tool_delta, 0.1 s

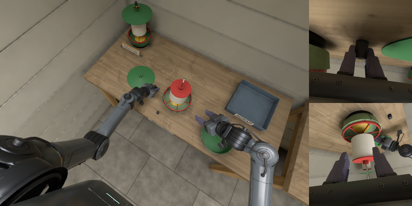R 239 673 193, -33 71 62, -89 0 -46, 50. L 11 879 454, 52 67 53, -72 0 70, 24. Base. Camera 907, 0 93 36, 100 0 0

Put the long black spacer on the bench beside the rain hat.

R500500500 L501499500500500500522 B500500500
